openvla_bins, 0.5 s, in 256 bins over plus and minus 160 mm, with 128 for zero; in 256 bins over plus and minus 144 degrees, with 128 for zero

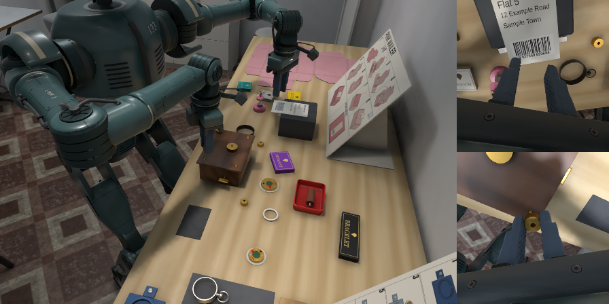R -55 -17 853, -2 78 63, 38 59 -71, 19. L 161 -195 1050, -2 78 63, -61 49 -63, 30. Base. Camera 646, 2 -77 -63

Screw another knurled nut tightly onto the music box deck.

127 130 134 129 119 121 0 128 128 128 128 128 128 69 128 128 128
